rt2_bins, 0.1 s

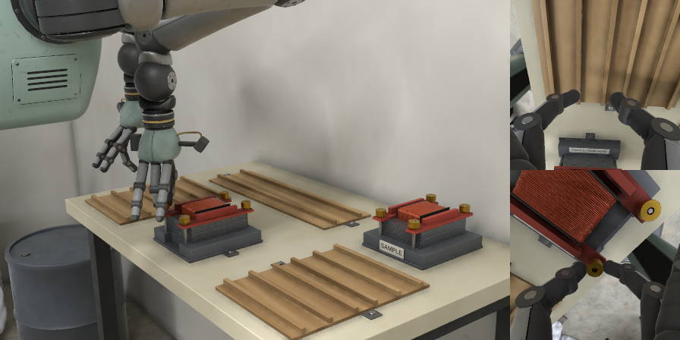R 290 24 81, 0 0 -100, -71 -71 0, 17, tips 0 -18 144, 23 92 138, 0 16 146, -23 93 137. L 353 254 100, 0 0 -100, 100 1 0, 33, tips 0 26 145, 23 -102 129, 0 -25 147, -23 -102 129. Base. Camera -221 -1081 470, 53 81 -27, 83 -55 -3

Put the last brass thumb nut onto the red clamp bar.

0 128 128 132 128 128 128 211 128 127 128 128 128 128 128 129 128 128 128 128 128 128 128 128 128 128 187 128 128 128 128 128 128 128 128 128 128 128 128 128 128 128
